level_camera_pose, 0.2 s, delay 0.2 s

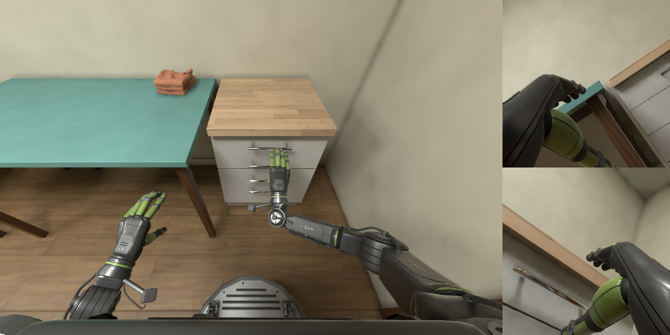R 90 503 482, 1 18 98, 0 -98 18, 96, tips 15 -12 123, 22 106 124, 4 106 126, -13 107 122, -28 105 102. L -270 472 237, 15 54 83, -10 84 -53, 96, tips 15 12 123, 21 -106 124, 4 -106 125, -13 -107 122, -28 -101 104. Base. Head 0 48. Camera 1210, 0 74 67, 100 0 0
R522626371501518598500402518096t500500500i500500500m500500500r500500500l500500500 L433618309515554583490584447096t500500500i500500500m500500500r500500500l500500500 B500500500 E500500

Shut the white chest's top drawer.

R524624362500521598500402521096t500500501 Lm500501500l499497498
